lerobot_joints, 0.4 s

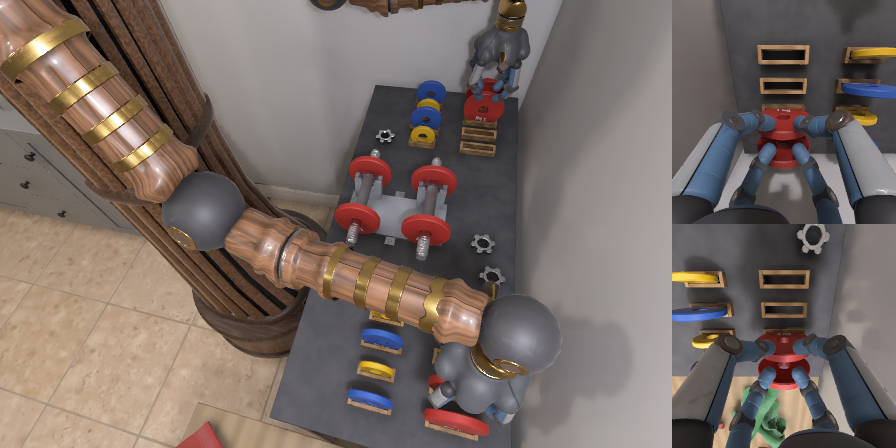R joints 23 24 -14 71 6 -95 35, 703 -390 923, 0 1 -100, 71 -71 -1, 42, tips 0 -31 178, 31 0 179, 0 31 179, -31 0 179. L joints 21 25 -12 70 5 -94 36, 704 383 917, -1 -1 -100, -71 -71 1, 42, tips 0 31 179, 31 1 179, 0 -31 178, -31 0 179. Torso joints 628. Base. Camera 583 -547 1621, -21 50 -84, 96 26 -9
{"right_j1.pos": 22.7, "right_j2.pos": 24.5, "right_j3.pos": -13.6, "right_j4.pos": 71.0, "right_j5.pos": 6.1, "right_j6.pos": -94.6, "right_j7.pos": 35.3, "right_grip.pos": 21, "right_thumb_x.pos": 0.0, "right_thumb_y.pos": -30.6, "right_thumb_z.pos": 178.4, "right_index_x.pos": 31.1, "right_index_y.pos": -0.2, "right_index_z.pos": 179.0, "right_middle_x.pos": 0.2, "right_middle_y.pos": 30.7, "right_middle_z.pos": 178.8, "right_ring_x.pos": -31.2, "right_ring_y.pos": 0.0, "right_ring_z.pos": 178.7, "left_j1.pos": 20.8, "left_j2.pos": 24.5, "left_j3.pos": -11.8, "left_j4.pos": 70.0, "left_j5.pos": 5.2, "left_j6.pos": -94.1, "left_j7.pos": 35.5, "left_grip.pos": 22, "left_thumb_x.pos": 0.0, "left_thumb_y.pos": 31.1, "left_thumb_z.pos": 178.6, "left_index_x.pos": 31.0, "left_index_y.pos": 0.5, "left_index_z.pos": 178.6, "left_middle_x.pos": -0.2, "left_middle_y.pos": -30.9, "left_middle_z.pos": 178.5, "left_ring_x.pos": -31.2, "left_ring_y.pos": -0.1, "left_ring_z.pos": 178.7, "t1.pos": 628.4, "forward.pos": 0.0, "left.pos": 0.0, "turn_left.pos": 0.0}

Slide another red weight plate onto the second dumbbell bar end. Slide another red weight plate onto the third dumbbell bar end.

{"right_j1.pos": 22.3, "right_j2.pos": 24.5, "right_j3.pos": -13.5, "right_j4.pos": 67.3, "right_j5.pos": 5.8, "right_j6.pos": -90.7, "right_j7.pos": 35.2, "right_grip.pos": 21, "right_thumb_x.pos": 0.0, "right_thumb_y.pos": -30.2, "right_thumb_z.pos": 177.9, "right_index_x.pos": 31.0, "right_index_y.pos": -0.3, "right_index_z.pos": 179.0, "right_middle_x.pos": -0.5, "right_middle_y.pos": 30.9, "right_middle_z.pos": 178.2, "right_ring_x.pos": -31.1, "right_ring_y.pos": -0.1, "right_ring_z.pos": 178.7, "left_j1.pos": 20.5, "left_j2.pos": 24.4, "left_j3.pos": -11.8, "left_j4.pos": 67.0, "left_j5.pos": 5.0, "left_j6.pos": -90.6, "left_j7.pos": 35.6, "left_grip.pos": 22, "left_thumb_x.pos": 0.0, "left_thumb_y.pos": 31.1, "left_thumb_z.pos": 178.1, "left_index_x.pos": 30.9, "left_index_y.pos": 0.5, "left_index_z.pos": 178.7, "left_middle_x.pos": -0.3, "left_middle_y.pos": -31.4, "left_middle_z.pos": 178.5, "left_ring_x.pos": -30.9, "left_ring_y.pos": -0.3, "left_ring_z.pos": 178.7, "t1.pos": 628.4, "forward.pos": 0.0, "left.pos": 0.0, "turn_left.pos": 0.0}
